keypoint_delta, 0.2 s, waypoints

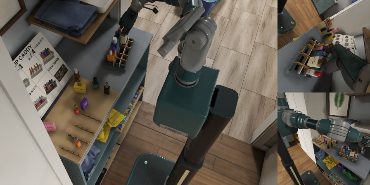R -6 1177 1158, -35 93 11, -31 0 -95, 13, tips 15 33 124, 24 60 125, 6 61 125, -10 43 56, -22 42 51. Base. Camera 1321, 5 84 54, 100 -6 0

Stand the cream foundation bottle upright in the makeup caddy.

R499506501498501488506501512t501517495i498493498m499492496r500500500l501500500 B500500500
